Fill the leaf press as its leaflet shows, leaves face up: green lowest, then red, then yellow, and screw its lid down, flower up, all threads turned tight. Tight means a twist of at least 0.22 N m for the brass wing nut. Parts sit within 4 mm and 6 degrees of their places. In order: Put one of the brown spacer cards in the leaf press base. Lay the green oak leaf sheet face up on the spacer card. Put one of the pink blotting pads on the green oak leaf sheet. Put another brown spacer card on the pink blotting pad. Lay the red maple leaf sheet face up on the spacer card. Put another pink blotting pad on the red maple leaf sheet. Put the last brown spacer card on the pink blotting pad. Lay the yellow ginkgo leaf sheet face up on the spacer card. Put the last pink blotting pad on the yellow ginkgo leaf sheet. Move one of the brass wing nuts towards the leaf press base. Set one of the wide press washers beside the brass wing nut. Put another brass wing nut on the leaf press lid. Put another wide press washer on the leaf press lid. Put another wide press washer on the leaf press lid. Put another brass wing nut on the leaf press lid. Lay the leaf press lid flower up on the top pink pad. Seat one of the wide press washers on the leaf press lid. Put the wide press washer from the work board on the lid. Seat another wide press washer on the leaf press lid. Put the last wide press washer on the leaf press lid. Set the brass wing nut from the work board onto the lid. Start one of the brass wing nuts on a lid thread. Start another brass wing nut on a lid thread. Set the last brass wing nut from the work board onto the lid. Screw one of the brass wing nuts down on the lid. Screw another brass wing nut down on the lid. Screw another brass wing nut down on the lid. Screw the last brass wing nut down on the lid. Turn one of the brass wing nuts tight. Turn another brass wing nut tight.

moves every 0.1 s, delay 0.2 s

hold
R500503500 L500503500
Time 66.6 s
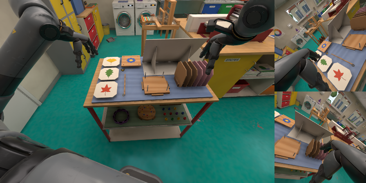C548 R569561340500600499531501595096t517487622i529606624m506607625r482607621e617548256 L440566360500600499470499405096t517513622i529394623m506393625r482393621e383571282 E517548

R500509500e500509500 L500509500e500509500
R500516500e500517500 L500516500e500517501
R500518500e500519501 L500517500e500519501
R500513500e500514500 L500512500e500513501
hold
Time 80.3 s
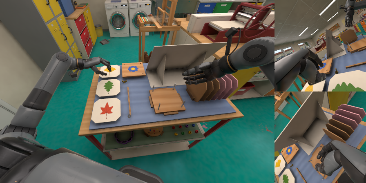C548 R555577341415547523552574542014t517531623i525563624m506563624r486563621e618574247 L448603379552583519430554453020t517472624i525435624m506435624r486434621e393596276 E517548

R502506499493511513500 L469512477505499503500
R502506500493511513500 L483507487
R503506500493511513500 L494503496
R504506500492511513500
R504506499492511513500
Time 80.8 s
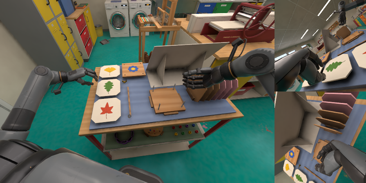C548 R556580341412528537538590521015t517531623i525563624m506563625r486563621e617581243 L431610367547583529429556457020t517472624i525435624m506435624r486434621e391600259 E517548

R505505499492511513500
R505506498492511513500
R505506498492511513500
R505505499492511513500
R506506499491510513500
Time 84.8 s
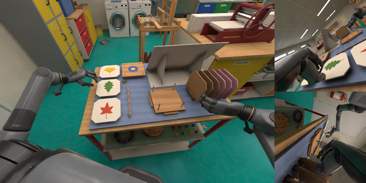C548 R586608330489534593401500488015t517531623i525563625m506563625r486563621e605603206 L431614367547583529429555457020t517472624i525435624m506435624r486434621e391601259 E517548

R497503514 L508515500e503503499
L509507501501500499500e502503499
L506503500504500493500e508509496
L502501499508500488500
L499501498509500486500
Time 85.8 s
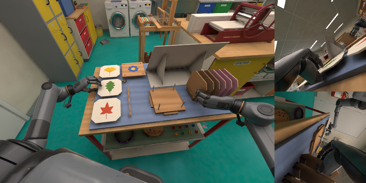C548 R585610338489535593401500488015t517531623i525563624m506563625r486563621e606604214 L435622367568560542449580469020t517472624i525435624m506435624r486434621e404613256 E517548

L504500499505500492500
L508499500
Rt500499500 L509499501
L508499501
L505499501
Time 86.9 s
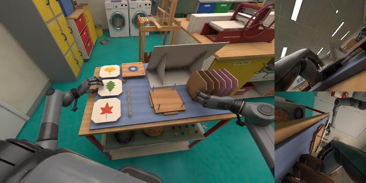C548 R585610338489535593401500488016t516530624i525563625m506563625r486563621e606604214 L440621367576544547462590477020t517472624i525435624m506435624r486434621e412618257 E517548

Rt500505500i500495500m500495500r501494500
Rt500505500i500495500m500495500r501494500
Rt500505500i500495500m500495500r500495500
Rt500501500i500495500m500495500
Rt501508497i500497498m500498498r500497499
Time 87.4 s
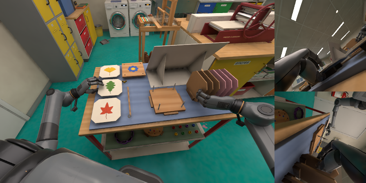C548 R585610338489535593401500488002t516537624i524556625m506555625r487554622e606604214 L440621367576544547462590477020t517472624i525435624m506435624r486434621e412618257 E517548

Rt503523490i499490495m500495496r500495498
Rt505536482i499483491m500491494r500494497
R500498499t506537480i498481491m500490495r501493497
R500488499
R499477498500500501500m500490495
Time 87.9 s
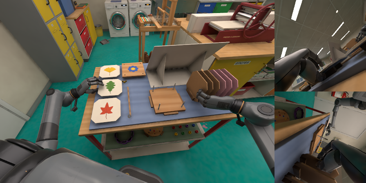C549 R585610338489535593401501488000t516539623i524554624m506554624r487553621e606604214 L439621367576544547462590477020t517472624i525435624m506435624r486434621e412618256 E517548

R498473498499500504500
R496474497499500509500
R494476496498501514500e495505501
R492479495498501517500
R491481495498500519500
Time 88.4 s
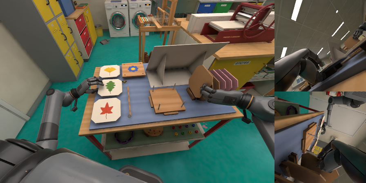C548 R584598337486535592401492489000t516540623i524554624m506553624r487552621e609601214 L440621367576544547462590477020t517472624i525435624m506435624r486434621e412618257 E517548

R491482495498500519500
R490483495497501519500
R489485495497501519500
R488488494498501519500
R487491494497501519500
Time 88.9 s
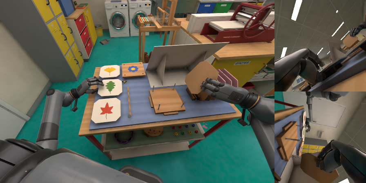C548 R578588334475534591410457492000t516540623i524554624m506553624r487552621e604606214 L439622367576544547462590477020t517472624i525435624m506435624r486434621e412618257 E517548

R486493495495502518500
R484496495493503517500
R483498494492504516500
R482501494491504516500
R481503494491504516500
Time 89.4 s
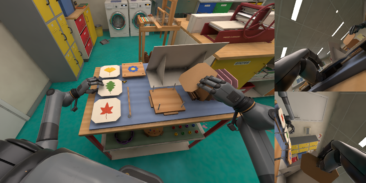C549 R570584331468533589429429501000t516540623i524554624m506553624r487552621e597611210 L439622367576544547462590477020t517472624i525435624m506435624r486434621e412618257 E517548

R480505494491504517500
R480505494492504517500
R480505494492504516500
R480505494492503516500t506535481i498480490
R481505495492503516500
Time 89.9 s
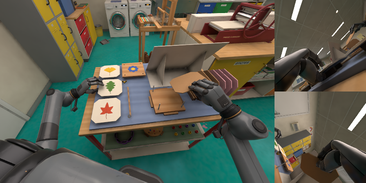C548 R560586328464537586455413519000t516540623i524554624m506553624r487552621e590615203 L440622367576544547462590477020t517472624i525435624m506435624r486434621e412618257 E517548

R480505495491504516500
R480505494491504516500
R481505494491504516500
R482505494492504515500
R488503496495502509500
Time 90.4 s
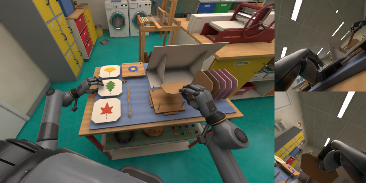C548 R549589325458539582485408536000t516540623i524554624m506553624r487551621e583617196 L440622367576544547462590477020t517472624i525435624m506435624r486434621e412618257 E517548

hold
R500501500500500501500
hold
R500500500
R500501501500500499500 L500500500
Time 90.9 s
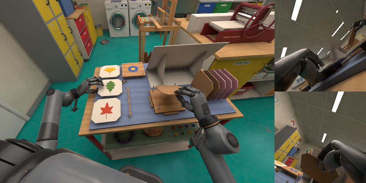C549 R544590323456539581497409542000t516540623i524554624m506553624r487551621e578618193 L439622367576544547462590477020t517472624i525435624m506435624r486434621e412618257 E517548

R499513506500498497500
R497525511499497496500
R496529514499496496500
R496528514499496495500e494507514
R497523512e492507512
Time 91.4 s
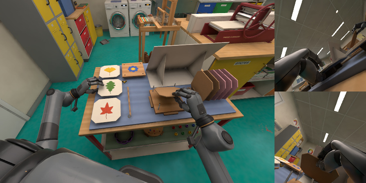C548 R544597327455541579492410542000t516540623i524554624m506553624r487551621e577619195 L440622367576544547462590477020t517472624i525435624m506435624r486434621e412618257 E517548

R498516510500499499500
R499508506
hold
hold
hold
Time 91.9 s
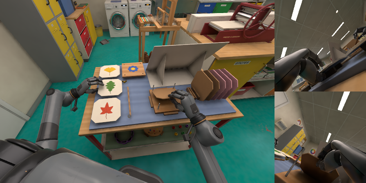C548 R543606332454543578488410542000t516540623i524554624m506553624r487552621e574622201 L440621367576544547462590477020t517472624i525435624m506435624r486434621e412618257 E517548

R499510500501499499500t503519493i499489496m500495498r500497499 Lt500494500i500504500m500504500r500505500
R498519498503498497500t500499500i500499500m500499500r500499500
R497523498503498497500i500501500m500501500r500501500 Lt500494500i500504500m500504500r500506500
R497522499503498497500t500499500i500502500m500502500r500502500 Lt500495500i500504500m500504500r500506500
R498517496503499498500t500500499i500503500m500503500r500503500 Lt500495500i500504500m500504500r500506500
R501512491502499498500t500499499i500503500m500503500r500503500 L500498500t500495500i500504500m500504500r501506500
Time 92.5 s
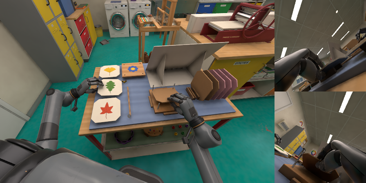C548 R542611330454542578484409539001t516536624i524555625m506553624r487552621e569623200 L439621367576544547462590477011t517466624i525439624m506438624r486439621e412618257 E517548

R502505486t500494500i501507500m500508500r499508499 L499486498502501499500t500495500i500504500m500504500r501506500
R502502483r499508500 L499473499504501498500t500500499i500504500m500504500
R503500483i500504500r499507500 L501467499505501497500t500501499i500499500m500505500r500500499
R504499482501500499500 L503466498505501496500t500497499i500501500m500501500r500502499e498498500
R507493477503499496500 L515468493506501496500t502482494i499508497m500502498r500503499e502501496
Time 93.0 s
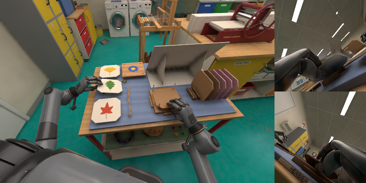C548 R542617325454540579481408535013t516532623i525562625m506562624r486560621e565622194 L439615367577542548463591480002t517462624i524443625m506444625r487447622e412618257 E517548

R512487474505497492500 L528470488508501495500t504469487i499516493m500506496r500504498e510506491
R519484476506495489500 L539477484508501495500t506462480i498522489m500510494r500506497
R527485482508495487500 L546482483508501495500
R535490493508494485500 L548486483508501495500r500505498
R541494502509494485500e528496515 L548487482507502495500t506465481
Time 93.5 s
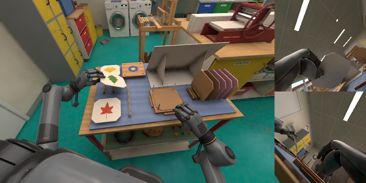C548 R548612313455540580469409528016t516530624i525563625m506563624r486563621e569617184 L451599363581530551470595492000t516459623i524444625m506446624r487448621e416620254 E517548

R544497507509495485500e526498520 L549489483506502496500e517505488
R544498507508495485500 L550490484506501497500e506502489
R544497506508494485500 L550492484e503501490
R544497506508495485500 L550493484501500499500e506501492
R544497506508495485500 L551494485500500499500e504500495
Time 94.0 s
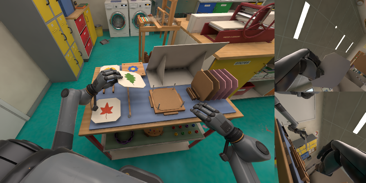C549 R569609312458540582442419510016t516530624i525563625m506563624r486563621e584614191 L477592353584517552477597504000t516459623i524444625m506446624r487448621e425624246 E517548

R544497506508495485500 L551496486e497499500
R544497507508495485500 L551497486e499500503
R543498507508495485500 L549498486e505502505
R543498507508495485500 L544497488e507502506
R543497506508495485500 L536498490e507502506
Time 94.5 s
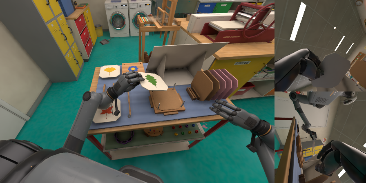C548 R594607315461538584422438491016t516530624i525563625m506563624r486563621e598609203 L506590345584516552478597505000t516459623i524444625m506446624r487448621e426624245 E517548

R543497507508495485500 L520499494e504501504
R542498509508495485500 L506500498e501501502
R535499516508495485500 L500500500500500499500e500500501
R528500523508495485500 Le500500501
R521501528507495486500
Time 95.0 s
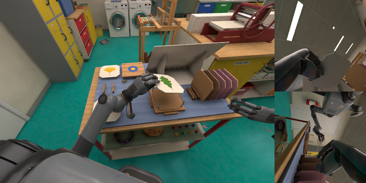C548 R618606319462535586410465474016t516530624i525563625m506563624r486563621e610599217 L521589341584516552478597505000t516459623i524444625m506446624r487448621e429625247 E517548

R514502528506496488500
R507501519503499492500
R503501508501500496500
hold
hold
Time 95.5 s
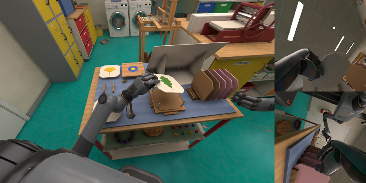C549 R628606332462532587407489464016t516530624i525563625m506563624r486563621e614590236 L521589341584516552479598505000t516459623i524444625m506446624r487448621e429625246 E517548

hold
Li498522489m500509495r500506497
R499500502 L501501500500501501500
R499502510500501500500 L506504501500503506500
R499506519499502499500 L511508503500505512500
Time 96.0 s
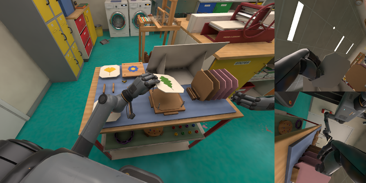C548 R629607332463533587407490464016t516530624i525563625m506563624r486563621e614589237 L521589341584516552478598505000t516459623i524444625m506446624r487448620e429625247 E517548

R499508524499503499500 L512510504500506515500
R500507523499503499500 L513510503499506515500
R500504513 L513509502499506515500
R500501504 L513510502500506515500
L513510502500505514500
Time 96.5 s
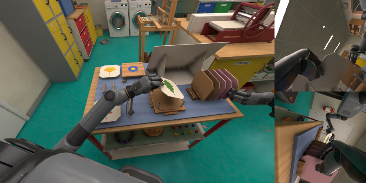C549 R629610342466534588406491468016t516530624i525563625m506563624r486563621e612587246 L527595342583536543457590508000t516459623i524444625m506446624r487448620e417619262 E517548

L513511503500504513500e496487527
Rm500501501 L511511502500503508500
L509509501
L505505500
hold
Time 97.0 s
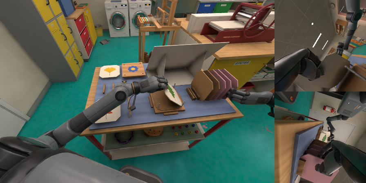C549 R629610343467534588406491468016t516530624i525563625m506563625r486563621e612587247 L533601344577552537440579512000t516459623i524444625m506446624r487448620e412612278 E517548

hold
Rt501505500i500495500m500495500r500495500 L499509500495497499500t503481492i499512495m500504498r500503499
L496517500490494497500t501500500i500501500m500501500r500501500
Rt500505500i500495500m500495500r500495500 L495521500488493497500t500501500i500499500m500499500r500499500
Rt500504500i499495500m500495500r500495500 L497522501489492497500t500501500i500498500m500498500r500498500
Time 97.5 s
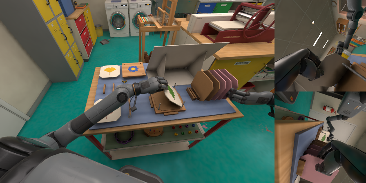C548 R629610343467534588406491468011t517532624i525561625m506560625r486561621e612587247 L533604344576553537441580507000t516460623i524444624m506446624r487448621e413613278 E517548

R502501499t500504500i500495500m500495500r500495500 L497521502489492497500t500500499i500497500m500497500r500497500
R502500498500501499500t500504500i499494500m500494500r500495500 L494520501489493497500t500501499i500497500m500497500r500497500
R501498495500508497500t500505500i500499499m500500499r500500499 L493517501490493497500t500509499i501492500m500492500r499488501
R500496491501514495500t501507498i500494498m500496498r500497499 L492514500492494498500t501511500m500491501r499490500
R501491489501514495500t503521491i499487494m500492495r500496498 L490508498495496499500m500494501
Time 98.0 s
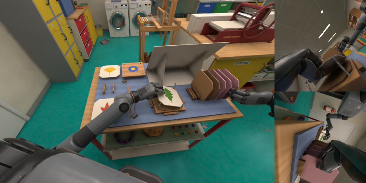C549 R629610342469534588405492469001t517538624i524556626m506555626r487555622e612587246 L530615344574557536446582482006t516464623i525441624m506442624r487444621e417619265 E517548

R501486489501512496500t505532483i498479490m500487494r500495498 L486503498t501503500
R501478492501507498500t505534481i498476488m500486493r501493497 L483501498t500499500
R502470494501503500500 L482501497e480490498
R503461497500501504500m500486493 L479498498e479489499
R503455498499500507500r500496498 L476494500499501501500t500500501
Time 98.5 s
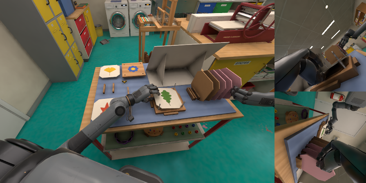C549 R629603338489536593401499488000t517541623i524555625m506555625r487554621e614593227 L523618343573558536448582474020t517472623i525435624m506435625r486434621e414619258 E517548

R503448498500500509500 L469487504498501503500
R502446497499500510500 L462478508498501505500
R498452497499500511500 L457475507498502506500
R494459498499500512500e501495506 L454475505498502506500
R490474498498500515500e497504504 L452480500497502506500e477477486
